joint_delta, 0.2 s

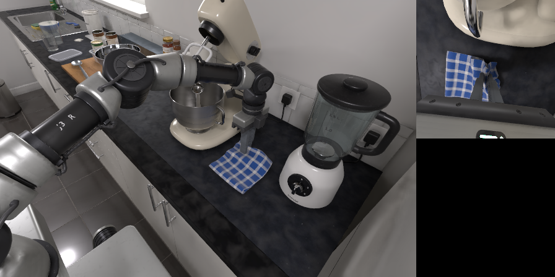R joints -22 75 -56 52 -124 -75 69, 690 5 956, 0 0 -100, 100 0 0, 12. Torso joints 291. Camera 183 -325 1521, 52 54 -66, 73 -68 1

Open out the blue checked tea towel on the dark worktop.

R500496498498498495501500
